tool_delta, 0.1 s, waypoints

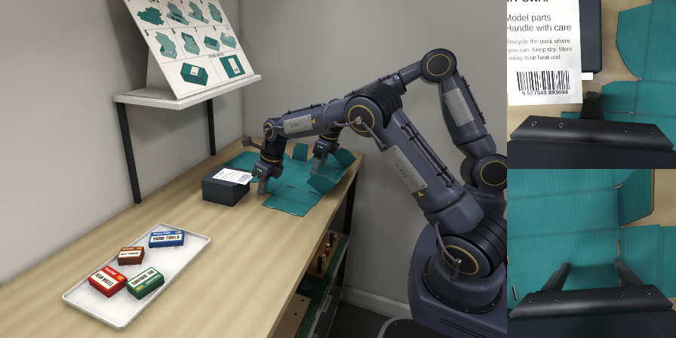R 231 511 1118, -19 98 11, 51 0 86, 86. L 19 513 948, -22 97 14, 52 0 85, 0. Base. Camera 528, -1 42 91, 100 1 0

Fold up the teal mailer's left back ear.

R497500513500499500501 L500508504500500500501 B500500500
